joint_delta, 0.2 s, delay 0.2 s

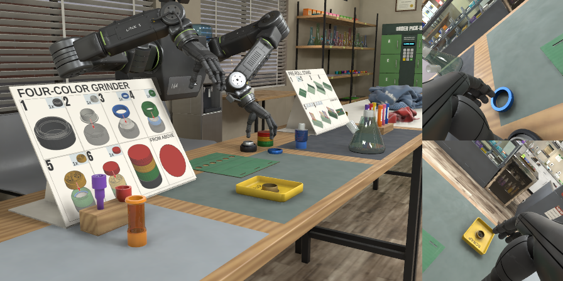R joints 65 82 -44 124 76 -81 39, 456 -340 248, 0 0 -100, 100 0 0, 81, tips 13 -10 103, 18 89 104, 3 89 105, -11 90 102, -24 88 86. L joints 113 9 -131 125 -122 72 -40, 418 33 57, 0 0 -100, -97 -25 0, 68, tips 13 1 104, 18 -79 105, 3 -79 106, -11 -80 102, -23 -78 90. Torso joints 650. Base. Camera 1129 -1309 319, -55 81 -18, 83 56 0

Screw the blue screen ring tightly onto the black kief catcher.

R500501500501501500501500 L450485499356580523523501t500500500i500500500m500500500r500500500l500498499 B500500500
